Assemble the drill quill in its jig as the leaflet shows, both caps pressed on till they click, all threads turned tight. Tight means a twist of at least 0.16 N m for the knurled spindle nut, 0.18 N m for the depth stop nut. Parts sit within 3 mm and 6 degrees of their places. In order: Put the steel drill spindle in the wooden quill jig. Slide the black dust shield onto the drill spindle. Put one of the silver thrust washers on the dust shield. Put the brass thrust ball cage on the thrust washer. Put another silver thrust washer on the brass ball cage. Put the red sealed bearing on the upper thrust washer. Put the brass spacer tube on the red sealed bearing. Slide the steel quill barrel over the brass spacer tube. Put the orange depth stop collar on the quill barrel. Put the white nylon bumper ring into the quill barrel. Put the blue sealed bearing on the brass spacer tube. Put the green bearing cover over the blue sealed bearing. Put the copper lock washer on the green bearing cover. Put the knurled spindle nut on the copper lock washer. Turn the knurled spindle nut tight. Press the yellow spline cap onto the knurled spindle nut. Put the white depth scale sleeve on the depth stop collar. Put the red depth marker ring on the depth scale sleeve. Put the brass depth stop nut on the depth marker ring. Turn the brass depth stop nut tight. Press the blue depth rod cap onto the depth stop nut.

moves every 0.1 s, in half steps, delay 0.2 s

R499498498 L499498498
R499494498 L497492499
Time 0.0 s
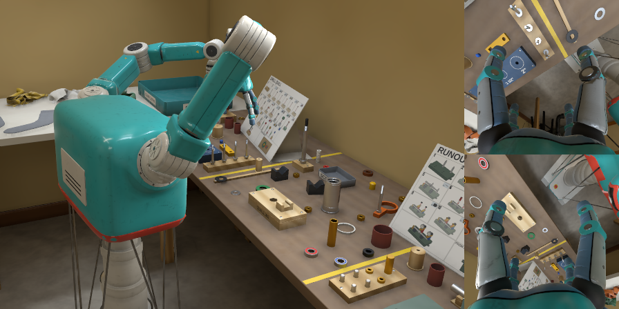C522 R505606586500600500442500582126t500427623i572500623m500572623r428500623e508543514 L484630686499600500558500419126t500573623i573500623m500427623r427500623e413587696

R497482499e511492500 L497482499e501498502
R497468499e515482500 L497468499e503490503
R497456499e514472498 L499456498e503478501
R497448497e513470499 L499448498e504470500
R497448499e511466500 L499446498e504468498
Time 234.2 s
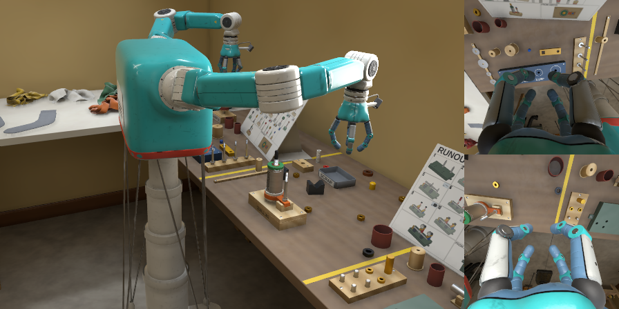C522 R580613546499600500480500402041t500473624i527500623m500527623r473500623e525563498 L497612740500600500590501456032t500523624i523500623m500477623r478500623e430563765

L497496497
hold
hold
hold
hold
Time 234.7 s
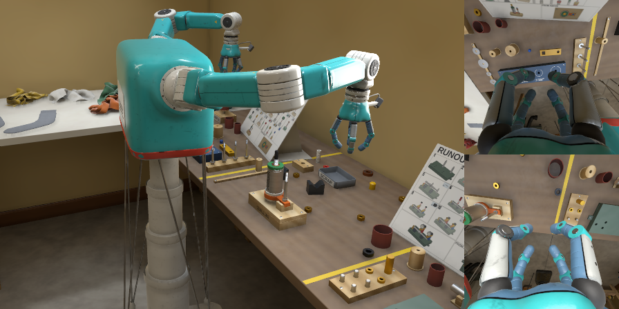C522 R580613546500600500480500402041t500473624i527500623m500527623r473500623e526563499 L498612740500600500590501456032t500523624i523500623m500477623r478500623e431563766

hold
hold
hold
R509514496500498500500 B500500500
R519532489500496500500
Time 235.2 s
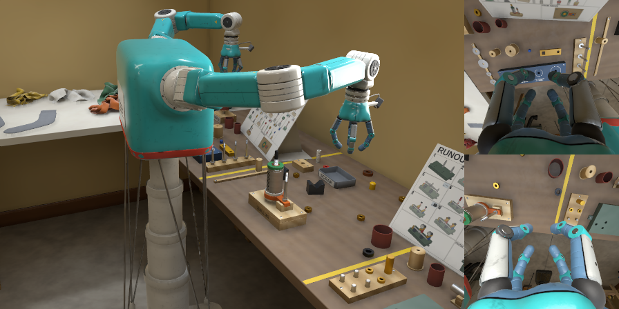C522 R580613546500600500480500402041t500473624i527500623m500527623r473500623e526563499 L498612740499600500590501456032t500523624i523500623m500477623r478500623e431563766

R535552485500492500500
R541566480500490500500
R547578477500488500500
R553586477499488498500 L498498501
R556588478501486497500
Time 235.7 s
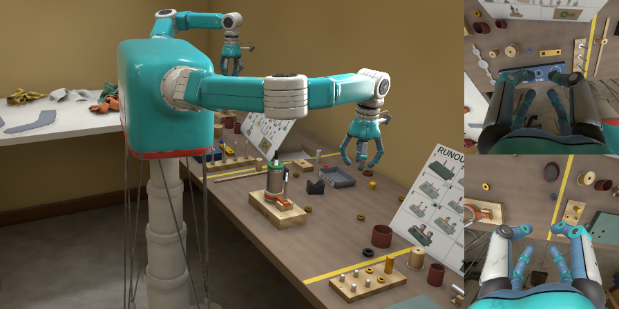C522 R587623543499600500485500401041t500473624i527500623m500527623r473500623e529568500 L499612740499600500589501455032t500523624i523500623m500477623r478500623e431563766

R549588478501486497500
R534592483499488498500
R519600489499488498500
R507602497500488500500
R500600500500488500500
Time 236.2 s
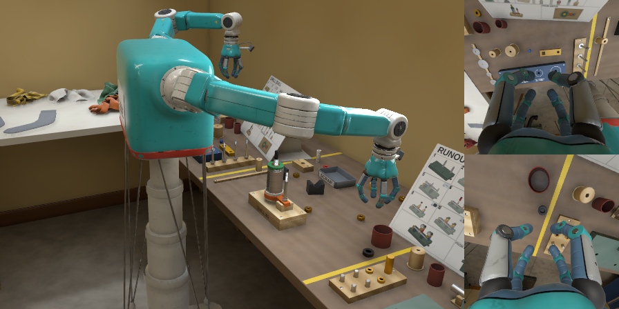C522 R600650537500600500498500400041t500473624i527500623m500527623r473500623e536580507 L499612740500600500589501455032t500523624i523500623m500477623r478500623e431563766

R498588501501490497500
R497576499501490497500
R497556499
R497538499500496500500
R500520500
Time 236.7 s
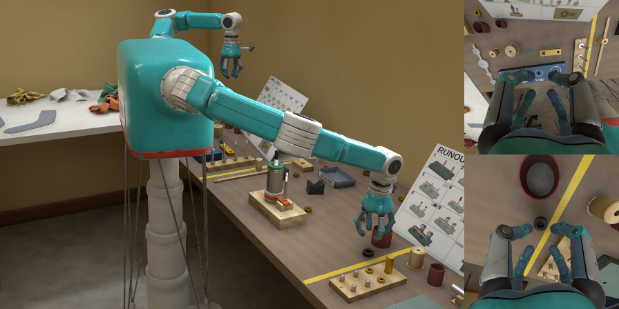C522 R601675536500600500508500400041t500473624i527500623m500527623r473500623e538593511 L499612740499600500590501455032t500523624i523500623m500477623r478500623e431563766

R498508496499498498500 L499498498
R497502499
hold
hold
hold
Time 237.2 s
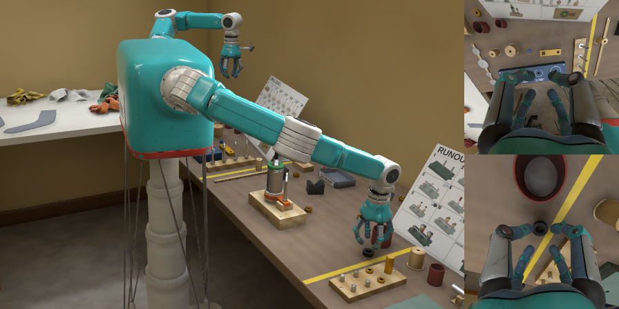C522 R601679536500600500510500401041t500473624i527500623m500527623r473500623e539597513 L499612740499600500590501456032t500523624i523500623m500477623r478500623e431563766

R496514500
R494532501
R494542501
R496538500
R498528501
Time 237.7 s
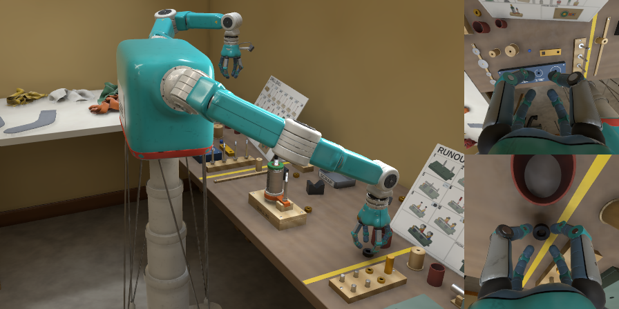C522 R600684537500600500510500401041t500473624i527500623m500527623r473500623e539599514 L499612740499600500590501455032t500523624i523500623m500477623r478500623e431563766

R499516498
hold
R497502499
hold
hold
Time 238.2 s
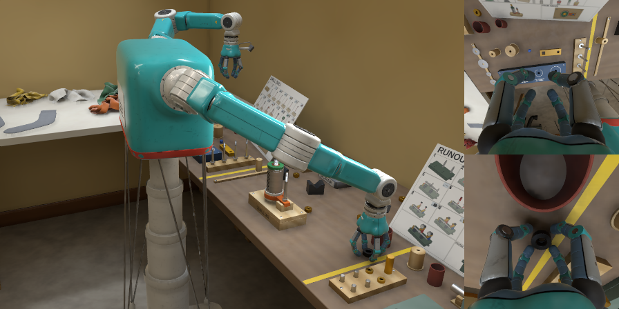C522 R600689536501600500510500401041t500473624i527500623m500527623r473500623e539603516 L499612740500600500590501456032t500523624i523500623m500477623r478500623e431563766

R497498499t500506500i495500500m500496501r504500501
R497494499501500502500m500496500r504500500
Rt500506500i495500500m500495500r505500500
Rt500506500i495500500m500494500r506500500
Rt500506500i495500500
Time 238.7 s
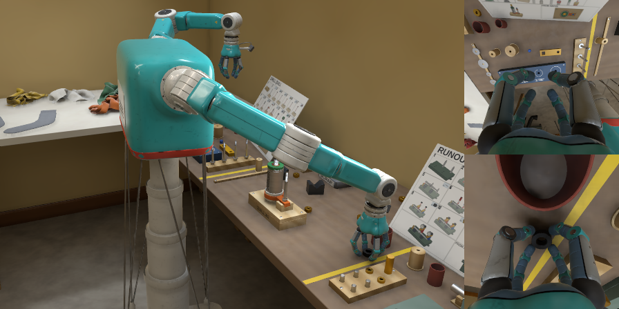C522 R600689536500600500510500401033t500477624i523500623m500524623r476500623e539603516 L499612740499600500590501456032t500523624i523500623m500477623r478500623e431563766

Rt500501499i499500500m500499500r505500500
Rt500504498i496500498m500496498r503500498
Rt500509496i489500495m500489495r509500496
Rt500513495i484500493m500483493r514500493
R498494501t500510496i487500495m500486495r512500495
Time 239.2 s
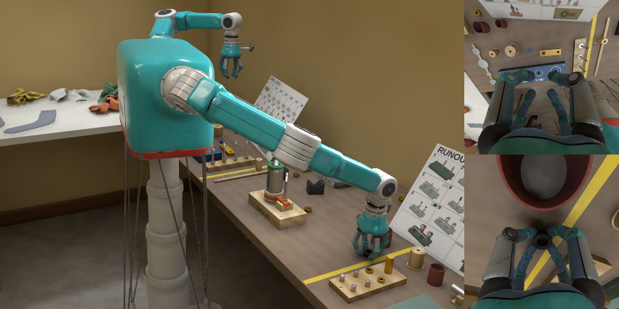C522 R600689536500600500510500401028t500480624i521500623m500522623r480500623e539603516 L499612740499600500590501456032t500523624i523500623m500477623r478500623e431563766

R498478501
R500456500m500487494
R500430500
R498410501e498442475
R490398507
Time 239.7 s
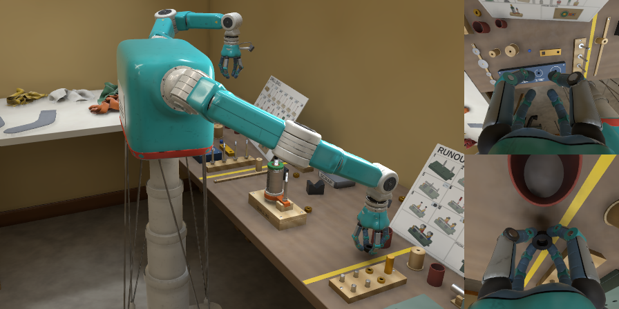C522 R600683537500600500510500401026t500481624i520500623m500521623r480500623e539600514 L499612740499600500590501456032t500523624i523500623m500477623r478500623e431563766

R481396517500498500500
R468404532500494500500
R454416544500490500500t500511495i486500493m500485493r513500494
R442432556500488500500t500509496i488500495m500487495r511500496
R433444567501488502500t500511495i486500494m500485494r513500494
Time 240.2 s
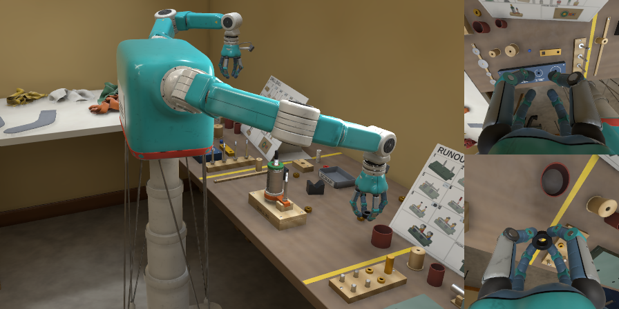C522 R595658542500600500513500401026t500481624i520500623m500521623r480500623e536585507 L499612740499600500590501456032t500523624i523500623m500477623r478500623e431563766

R429454568501490502500t500512494i485500493m500484492r515500493
R428456571500490500500t500513494i483500492m500482491r516500492
R428458571500488500500
R428458571501488502500t500511495i485500493m500484493r514500494
R428460571501488502500t500510495i486500494m500486494r512500495
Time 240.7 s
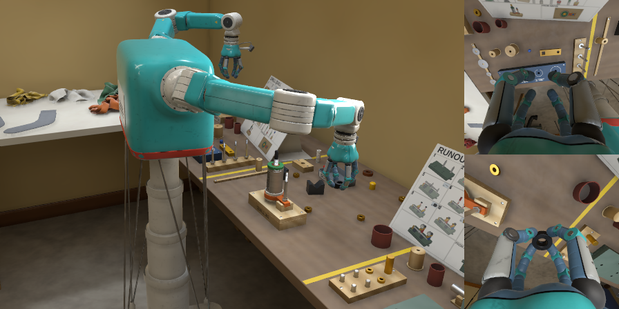C522 R577645560501600500523500403026t500482623i520500623m500521623r481500623e534577504 L499612740499600500590501456032t500523624i523500623m500477623r478500623e431563766

R428460571500488500500t500509496i488500495m500487495r511500496
R428460571500488500500
R428460571501488502500e528488540
R428462569499490503500e533486549
R428466569498490501500
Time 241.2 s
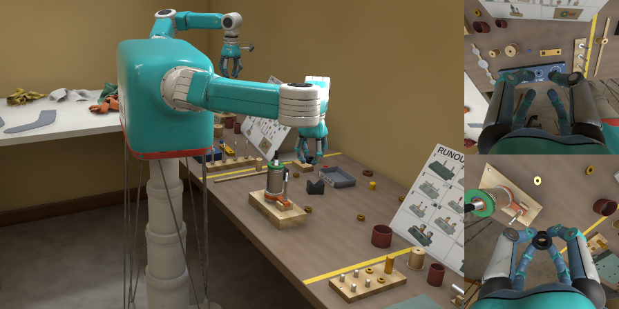C522 R558635579501600500534500406026t500481623i520500623m500521623r480500623e538575509 L499612740499600500590501456032t500523624i523500623m500477623r478500623e431563766

R434472564500490500500
R444476555501490502500
R456482543
R467488530500496500500
R479492518
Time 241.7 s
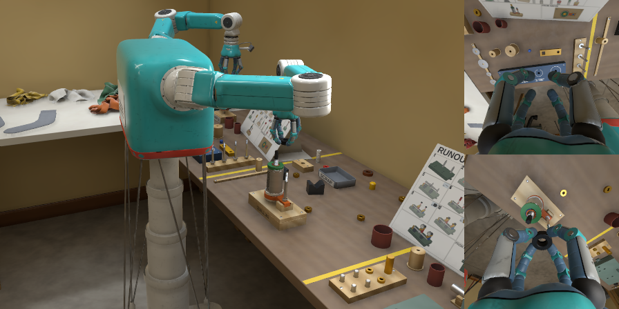C522 R542628596500600500542500409026t500481623i520500623m500521623r480500623e546572523 L499612740499600500590501456032t500523624i523500623m500477623r478500623e431563766

R489494509
R495496504503498501500
R498496501
R497496499500500500500
hold
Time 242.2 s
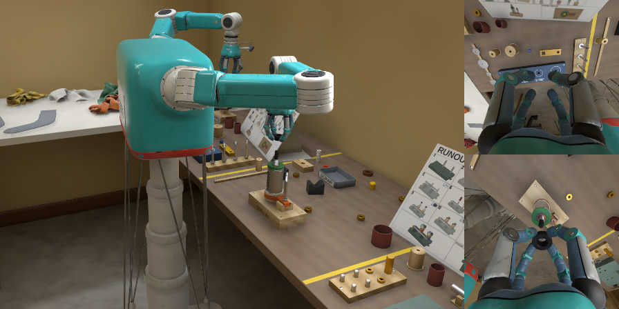C522 R538627600500600500544501410026t500481623i520500623m500521623r480500623e549572529 L499612740499600500590501456032t500523624i523500623m500477623r478500623e431563766

hold
R500498500
hold
hold
R498514501
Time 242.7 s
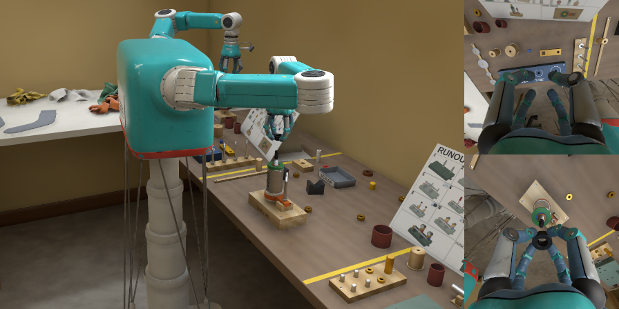C522 R538627600500600500544500410026t500481623i520500623m500521623r480500623e549572529 L499612740499600500590501456032t500523624i523500623m500477623r478500623e431563766

R496530502
R496536500
R497534499i488501495r512501495
R498530501
R498528501
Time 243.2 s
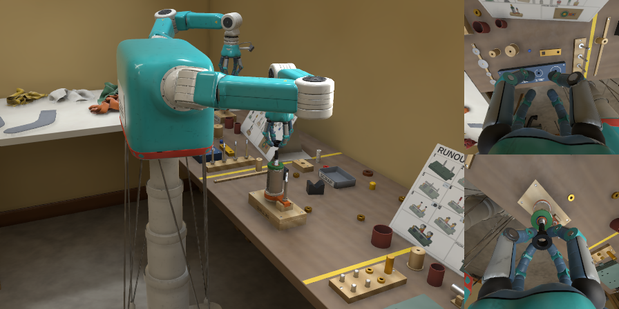C522 R538633600500600500544500410026t500481623i520500623m500521623r480500623e549576529 L499612740499600500590501456032t500523624i523500623m500477623r478500623e431563766

R498528501
R497526499
R499524498
R497524499
R498520501
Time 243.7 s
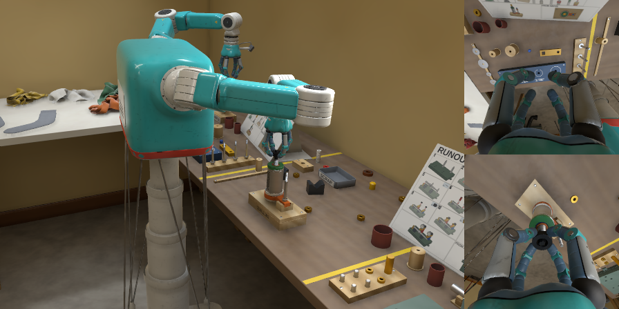C522 R537641600500600500544500410026t500481623i520500623m500521623r480500623e549581530 L499612740499600500590501456032t500523624i523500623m500477623r478500623e431563766

R498514501
R499512498
R499510498
hold
Rt500510495i486501494m500485493r513501493
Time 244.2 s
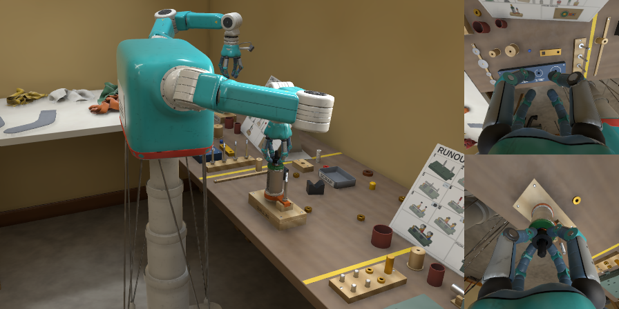C522 R538646600500600500544500410026t500481623i520500623m500521623r480500623e549584530 L499612740499600500590501456032t500523624i523500623m500477623r478500623e431563766

R499500498t500511495i485501493m500483492r515501493
Rt500513494i483501492m500482491r516501492
Ri483501492r516501492
R499500498500506500500i483501492r516501492
R499500498500518500500i483501492r516501492
R499500498500550500500e500498500
R499500498500584500500
